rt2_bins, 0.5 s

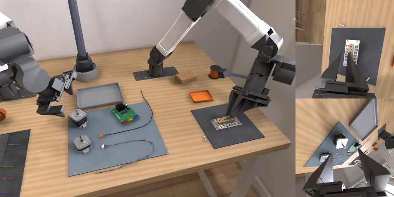R 293 -68 898, -12 58 -81, -81 41 42, 75. L 427 441 854, 34 -41 -85, -91 7 -41, 18. Camera 878 38 1362, -74 20 -64, 26 96 0

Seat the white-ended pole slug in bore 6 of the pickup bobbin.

0 128 128 128 128 128 128 0 135 106 132 176 101 74 192
